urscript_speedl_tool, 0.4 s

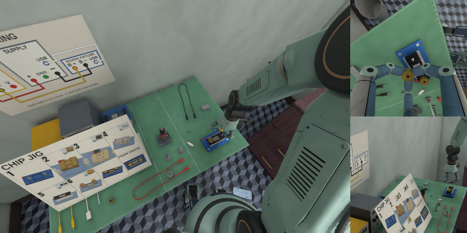R 229 640 283, -1 100 0, -52 -1 -85, 19, tips 0 -19 132, 15 9 132, -15 8 132. Base. Camera 709, 0 87 49, 100 0 0

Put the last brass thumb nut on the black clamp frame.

speedl(in_tool([0.036, 0.011, 0.042, 0.00, 0.00, -0.38]), a=5)
rq_move(247)
set_thumb([0.000, -0.002, 0.000])
set_index([0.004, 0.000, 0.004])
set_middle([-0.002, 0.001, 0.002])
set_base([0.000, 0.000, 0.000])
